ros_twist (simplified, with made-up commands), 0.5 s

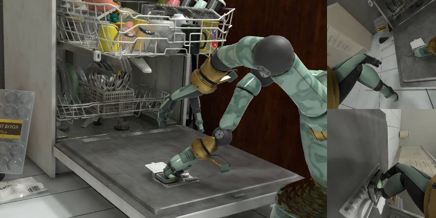R 505 4 21, 56 -34 -75, 52 85 0, 12, tips 12 22 104, 12 55 106, 5 38 53. L 407 178 234, 0 0 -100, -100 0 0, 81, tips 13 10 103, 18 -89 104, 3 -90 105. Camera -24 1237 550, 40 -88 -24, -90 -43 6

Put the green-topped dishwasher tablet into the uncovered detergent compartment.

right_twist: {linear: {x: 0.000, y: -0.001, z: 0.000}, angular: {x: 0.00, y: 0.00, z: 0.00}}
right_gripper: {position: 0.017}
right_thumb: {thumb_x: 0.000, thumb_y: -0.006, thumb_z: 0.000}
right_index: {index_x: 0.000, index_y: 0.010, index_z: -0.001}
right_middle: {middle_x: 0.000, middle_y: 0.000, middle_z: 0.000}
left_twist: {linear: {x: 0.000, y: 0.000, z: 0.000}, angular: {x: 0.00, y: 0.00, z: 0.00}}
left_gripper: {position: 0.081}
left_thumb: {thumb_x: 0.000, thumb_y: 0.000, thumb_z: 0.000}
left_index: {index_x: 0.000, index_y: 0.000, index_z: 0.000}
left_middle: {middle_x: 0.000, middle_y: 0.000, middle_z: 0.000}
